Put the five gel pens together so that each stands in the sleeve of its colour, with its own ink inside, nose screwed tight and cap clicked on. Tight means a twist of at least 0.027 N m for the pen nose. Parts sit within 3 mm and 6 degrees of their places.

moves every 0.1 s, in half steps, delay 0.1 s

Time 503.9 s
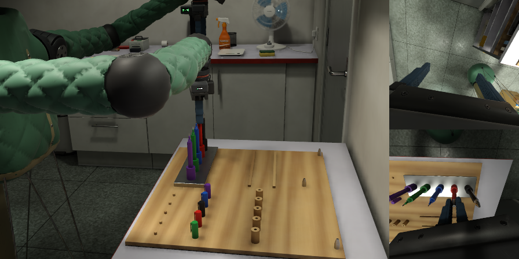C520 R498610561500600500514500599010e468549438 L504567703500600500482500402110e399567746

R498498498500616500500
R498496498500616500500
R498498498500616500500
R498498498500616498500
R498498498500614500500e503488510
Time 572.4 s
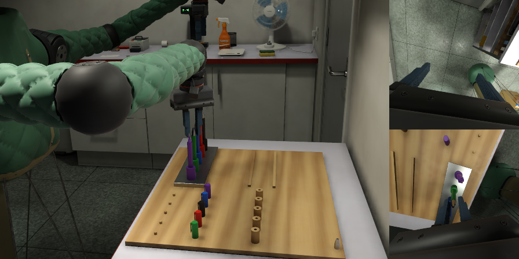C520 R493611535500600500405500469023e454548415 L504567703500600500482500402110e399567746

hold
hold
R498464496500496500500
R499436492500484500500
R517434472500454500500
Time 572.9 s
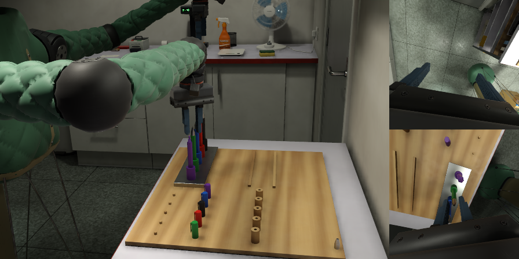C520 R493605535500600500406500465023e454545415 L504567703500600500482500402110e399567746

R537452450500422500500
R551474432500406500500
R554490426502404500500e479512472
R554504426502406500500e481520474
R556508426500404498500e484522478
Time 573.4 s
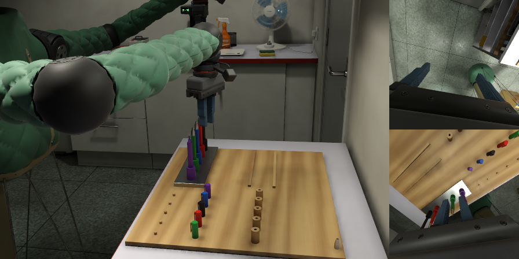C520 R506599519499600501457500410023e447546406 L504567703500600500482500402110e399567746

R556512426500404498500e486528479
R556512424500404498500e486524481
R556514424500404498500e488520485
R552516426500406498500
R554516426500406498500
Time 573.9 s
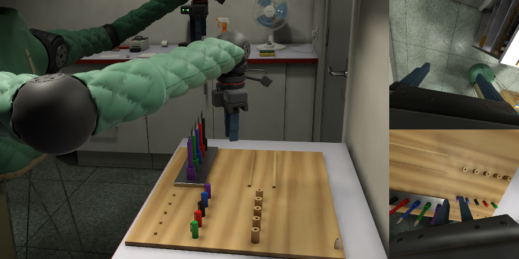C520 R520603500500600500539500408023e442551400 L504567703500600500482500402110e399567746

R555514428500408500500
R556516426500406500500
R554518426500406498500
R554518426500404498500e502512502
R554516426500404498500e504512504
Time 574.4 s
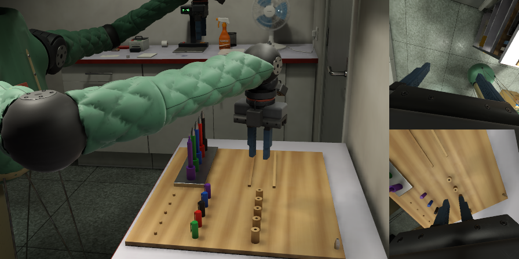C520 R535608481499600500594501466023e439555397 L504567703500600500482500402110e399567746

R555518428500406498500e509516507
R555520428500406498500e509514509
R554524426500404500500
R554522426500406500500
R555520430500406498500
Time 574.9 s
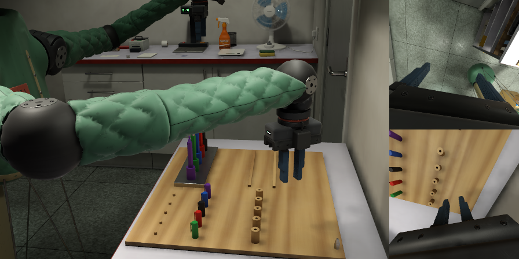C520 R549614462499600500588501548023e440558398 L504567703500600500482500402110e399568746

R553526428500406498500
R553528428500404498500
R551532430500406498500
R544538439500414498500e529518529
R533540452500426498500
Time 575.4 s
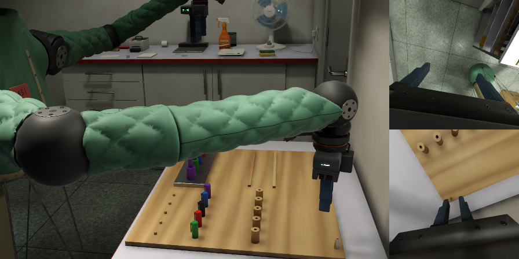C520 R562623445499600500526500597023e443563401 L504567703500600500482500402110e398568746

R521540470500440498500
R508540485498458500500
R502530496498476500500
R498520498500490498500
R498510498
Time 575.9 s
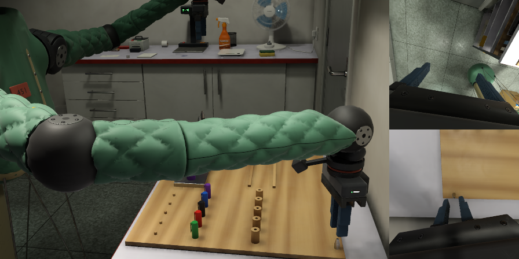C520 R566632441500600500493500600023e444566402 L504567703500600500482500402110e398568746

R498506498
hold
hold
hold
R496512498
R496524498
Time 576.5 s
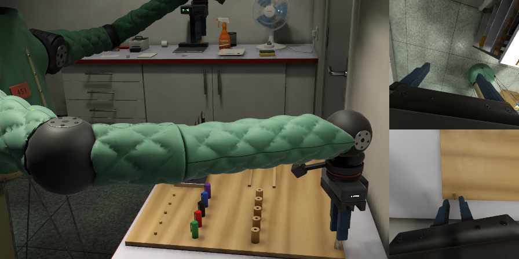C520 R566633441500600500493500600023e444567402 L504567703500600500482500402110e398568746

R496532498
R498526498
R496518500
R498508500
hold
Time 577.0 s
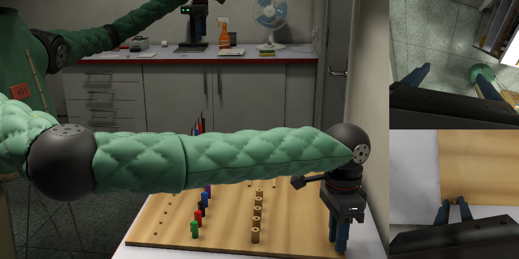C520 R565640441500600500493500600023e444570403 L504567703500600500482500402110e398568746

hold
R496498498500500500477
hold
hold
hold
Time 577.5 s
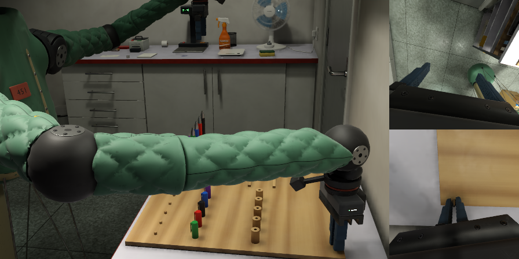C520 R565640441500600500493500600010e444570403 L504567703500600500482500402110e398568746

hold
R498500498
R498504498
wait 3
R494472503500498500500
R487440511500496500500
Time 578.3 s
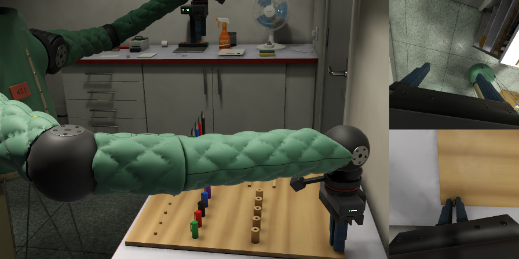C520 R565639441500600500493500600010e444570403 L504567703500600500482500402110e398567746

R462414536500492500500
R436416563500490500500
R418426581500488500500
R413434590502488502500e489472487
R409444592502488502500
